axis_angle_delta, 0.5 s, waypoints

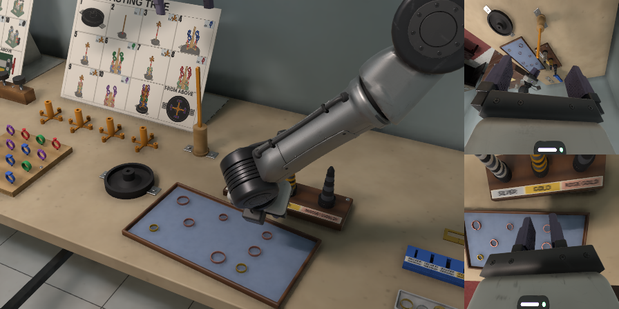R 6 -258 76, 61 -2 -79, -3 -100 0, 27. L 279 14 319, -20 -18 -96, 67 -74 0, 94. Base. Camera -669 -430 670, 77 27 -57, 34 -94 0

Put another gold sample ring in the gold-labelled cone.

right position: -9.3 1.5 -2.7; rotation: -0.09 1.00 0.03 1.7
left position: 0.0 0.0 0.0
base: 0.0 0.0 0.0
